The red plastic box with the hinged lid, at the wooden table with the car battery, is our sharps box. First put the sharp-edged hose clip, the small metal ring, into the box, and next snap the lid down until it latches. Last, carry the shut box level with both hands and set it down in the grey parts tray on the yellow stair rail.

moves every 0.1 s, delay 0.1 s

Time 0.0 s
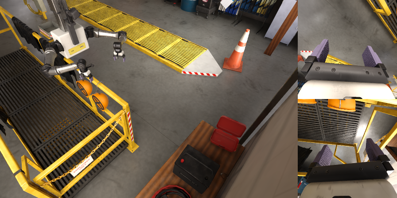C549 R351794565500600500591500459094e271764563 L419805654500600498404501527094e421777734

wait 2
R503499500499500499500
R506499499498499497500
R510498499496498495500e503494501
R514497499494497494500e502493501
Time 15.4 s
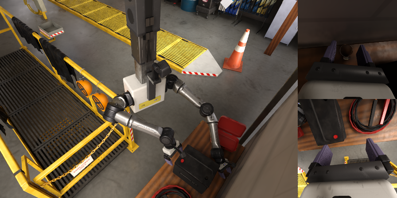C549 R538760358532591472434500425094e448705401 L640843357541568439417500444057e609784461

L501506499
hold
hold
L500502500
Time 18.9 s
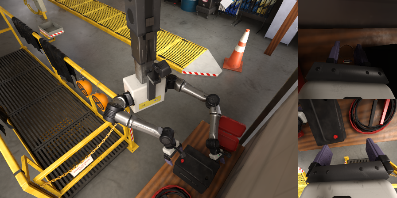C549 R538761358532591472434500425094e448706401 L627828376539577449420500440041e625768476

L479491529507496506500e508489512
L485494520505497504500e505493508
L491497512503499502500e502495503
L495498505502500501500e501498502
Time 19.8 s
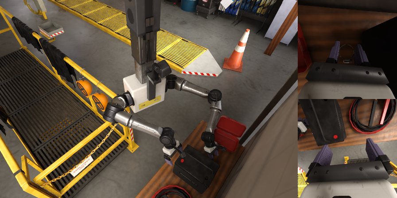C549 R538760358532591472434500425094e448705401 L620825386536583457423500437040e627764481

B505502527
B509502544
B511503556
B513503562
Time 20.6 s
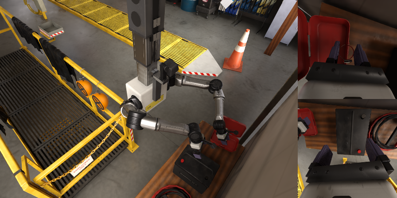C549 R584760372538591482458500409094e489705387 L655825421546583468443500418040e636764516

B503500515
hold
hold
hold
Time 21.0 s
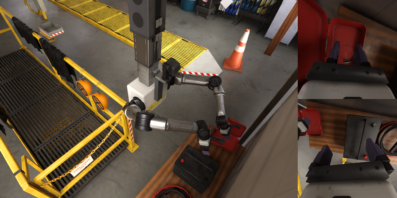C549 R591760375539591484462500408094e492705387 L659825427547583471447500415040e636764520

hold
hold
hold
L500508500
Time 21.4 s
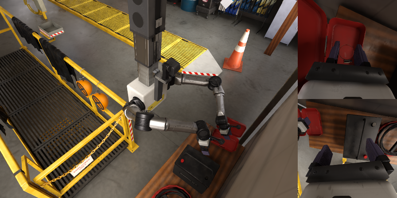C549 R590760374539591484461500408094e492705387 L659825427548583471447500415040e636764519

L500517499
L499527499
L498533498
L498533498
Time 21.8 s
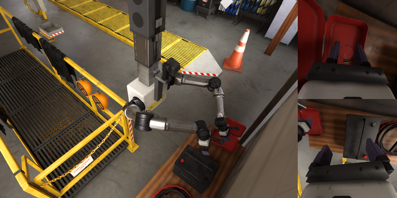C549 R590760374539591484461500408094e492705387 L659832427547583471447500415040e636768518

L499528499
L500520500e498509496
L500513501e499504497
L500506500
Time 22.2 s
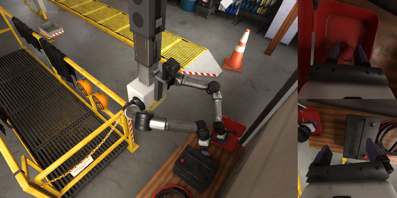C549 R590760375539591484461500408094e492705387 L659845426548583471447500415040e635775516

hold
hold
L500500500
L500500500500500500523
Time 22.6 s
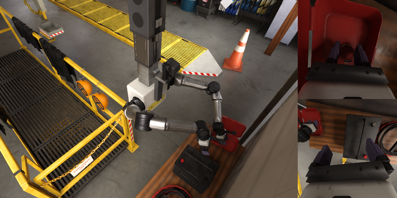C549 R590760375539591484461500408094e492705387 L659846427548583471447500415041e635775515

hold
L500500500
hold
hold
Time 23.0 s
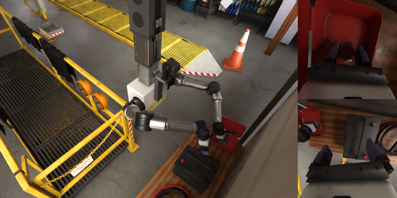C549 R590760374539591484461500408094e492705387 L659846427548583471447500415050e635775515

hold
L500499500
L500491500
L500480500
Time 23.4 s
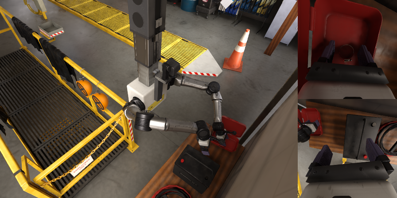C549 R590761374539591484461500408094e492705387 L658845427548583471447500415064e635775515

L501467501
L502458503
L504452507e503473515
L504450511e503472519
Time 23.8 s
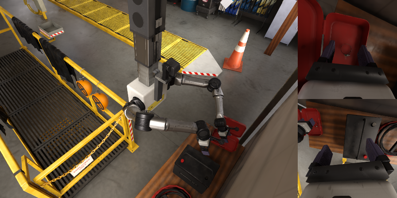C549 R590760374539591484461500408094e492705387 L659830428548583470447500415064e636769518

L506451514e502473521
L507453517500500501500e501475522
L509455520499501502500
L511459523498501504500
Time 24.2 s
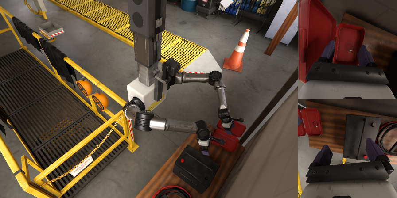C549 R590761374539591484461500408094e492705387 L662808434547583470447499415064e637757527

L516471528497500507500
L519483532495500510500
L521494533493501512500
L521503532493501513500
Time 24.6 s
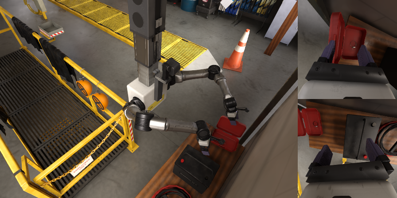C549 R590760374539591484461500408094e492705387 L669797447536586464447488416064e637753542

L515515523495501511500
L508524512497501507500e500511510
L501528501498500504500e501509500
L498528496e501509497
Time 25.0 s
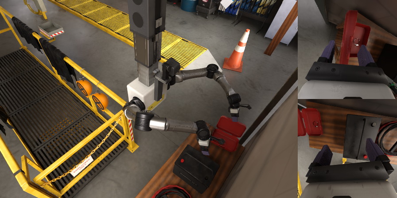C549 R590760374539591484461500408094e492705387 L674805455523588458448475418064e637759552

L497523496
L498516497
L499508498
hold
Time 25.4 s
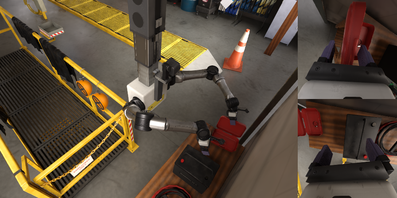C549 R590760375539591484461500408094e492705387 L673813454523588457449474418064e637762550

hold
L500500500500500500460
L500500500500500500460
L500500500500500500460
hold
L500500500500500500460
L500500500500500500460
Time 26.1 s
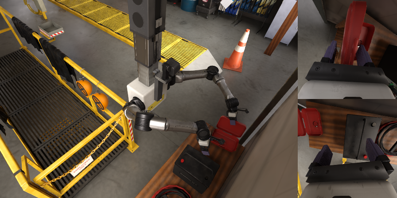C549 R590760374539591484461500408094e492705387 L673814454523588457449474418051e637762550

L500500500500500500460
L500500500500500500467
hold
hold
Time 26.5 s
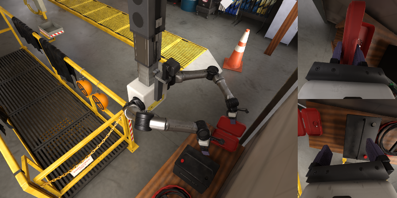C549 R590760374539591484461500408094e492705387 L673814454523587457449474418030e637762550

hold
L500500499500503500500
L500500499500506500500
L499500498500511500500
L499500498500514500500
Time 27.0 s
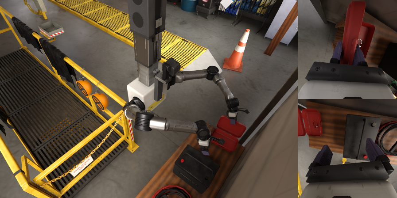C549 R590760374539591484461500408094e492705387 L673814453520588456443474422029e637763550

L499500497500516500500
L498500496500517500500
L497501495500518500500
L496501495500518500500
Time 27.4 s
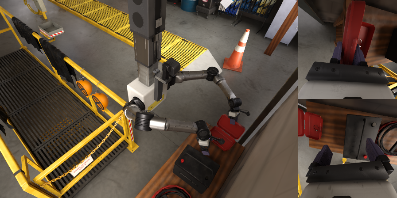C549 R590760374539591484461500408094e492705387 L673814452508588453425474439029e638764549

L495501495500517500500
L494501494500517500500
L493501493500518500500
L492501492500518500500
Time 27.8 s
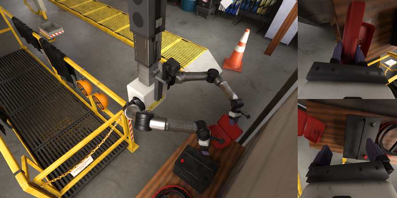C549 R590760375539591484461500408094e492705387 L670814449495588452412474461029e638767546

L491501492500517500500
L489501492500517500500
L488501492500517500500
Re500500500 L487501492500518500500e500499486
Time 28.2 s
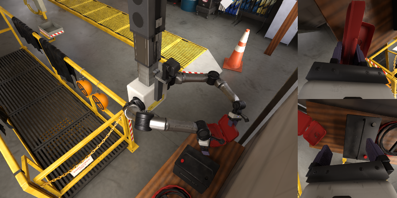C549 R590760374539591484461500408094e492705387 L666814446482587455404474487029e638768541

L485501492500518500500
L484501492500517500500
L483501492500517500500
L482501492500518500500
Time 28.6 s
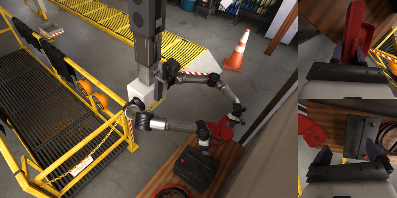C549 R590760375539591484461500408094e492705387 L659814442470588462405474517029e638769533

L481501492501518500500
L479501492501517500500
L478501494501517500500
L477501495501517500500
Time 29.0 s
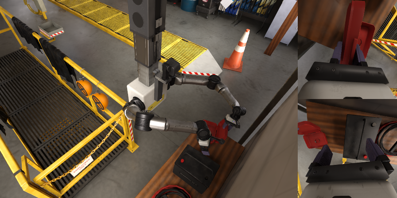C549 R590760374539591484461500408094e492705387 L651813439462588471412474539029e638769529

L479501495501515500500
L482501496501513500500
L488501497501509500500
L493501499501505500500
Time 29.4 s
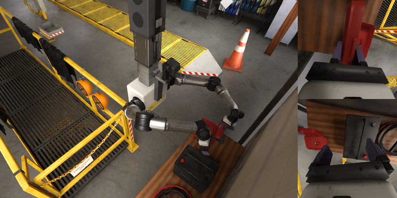C549 R590760374539591484461500408094e492705387 L643813437456588480423474558029e637770523

hold
L499501500
hold
L499501500
L499501500501500500540
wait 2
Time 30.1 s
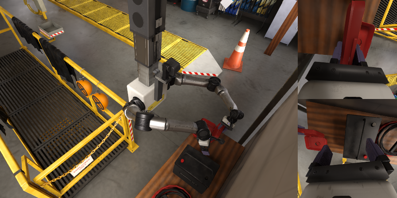C549 R590760374539591484461500408094e492705387 L642814436455587481424474559029e637770523

hold
hold
hold
hold
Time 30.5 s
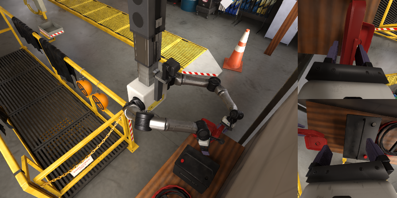C549 R590760374539591484461500408094e492705387 L642814437455588482424473559056e637770523

hold
hold
hold
L499500501499500499500
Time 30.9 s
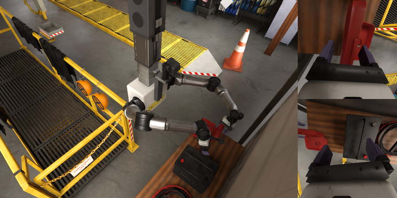C549 R590760374539591484461500408094e492705387 L642814437455588482424473559069e637770522

L496498503498500497500
L491496506497500496500
L487495508495500494500
L485494510494500492500
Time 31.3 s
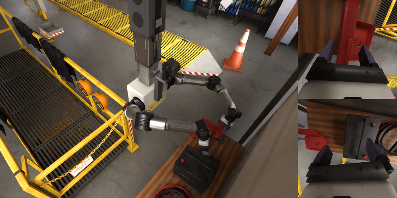C549 R590760374539591484461500408094e492705387 L638812439461589477422482560069e638769529

L484494511494500492500
L483495511494500493500
L482498512495501494500e501495522
L482502512496501495500e500496519
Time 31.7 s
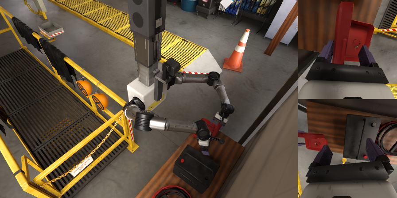C549 R590760374539591484461500408094e492705387 L632810443471591470421495561070e638768537

L483506512497500497500e500500517
L483509513
L483510514
L482511514
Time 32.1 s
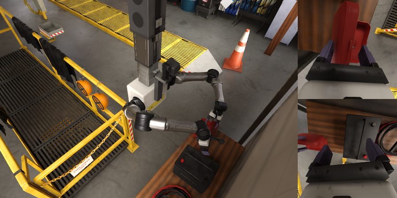C549 R590760375539591484461500408094e492705387 L623814449474591467421500562069e638768546

L482511514
L481511515
L480511516
L479511517
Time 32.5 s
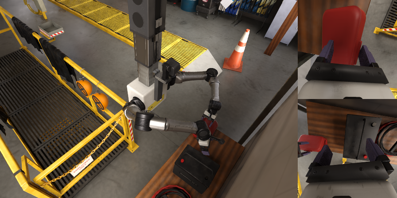C549 R590760374539591484461500408094e492705387 L614819456474591467421500562069e637770552

L478510517
L477509518
L479511516e498502512
L483514513e498503507
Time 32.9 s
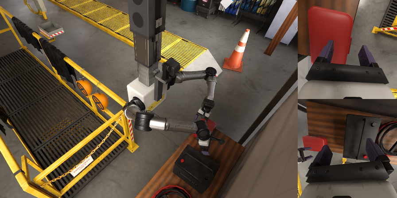C549 R590760374539591484461500408094e492705387 L606823463474591467421500562069e636771557

L490515508e499504504
L495515504
L499509502
L500503500
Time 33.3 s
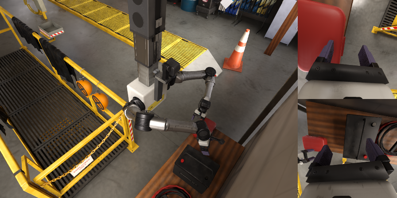C549 R590760374539591484461500408094e492705387 L602829466474591467421500562069e636773559

hold
hold
hold
L500501500
L500503500
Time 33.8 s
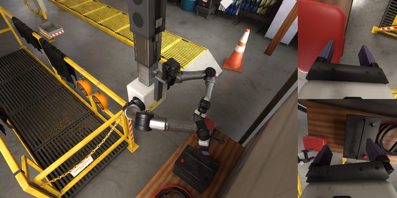C549 R590760375539591484461500408094e492705387 L602829466474591467421500562069e636773559

L500505500
L500505500
L500504500
L500506500
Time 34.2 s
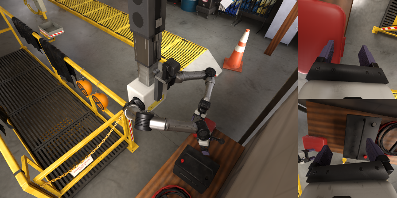C549 R590760375539591484461500408094e492705387 L602831466474591467421500562069e636774559

L500500500500500500500
hold
hold
hold
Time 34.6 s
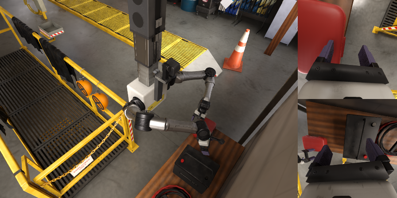C549 R590761374539591484461500408094e492705387 L602831466474591467421501562069e636774559

hold
hold
R501502506501500500500 L500493500501497501524
R503505513503501501500e503505497 L500486500502494503500
R505508520505501501500e505511492 L503483501503490505500
